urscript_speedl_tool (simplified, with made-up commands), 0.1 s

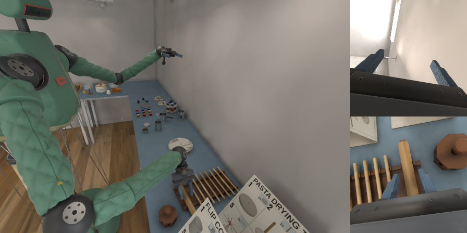R 79 734 513, 22 83 -51, -92 0 -39, 46. L 3 164 1292, 55 7 -83, 83 4 56, 110. Base. Camera 789, 1 48 88, 100 -3 0

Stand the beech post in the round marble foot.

right: speedl(in_tool([-0.046, -0.004, 0.067, 0.00, 0.00, 0.00]), a=5)
right: rq_move(149)
left: speedl(in_tool([0.000, 0.000, 0.000, 0.00, 0.00, 0.00]), a=5)
left: rq_move(0)
set_base([0.000, 0.000, 0.00])
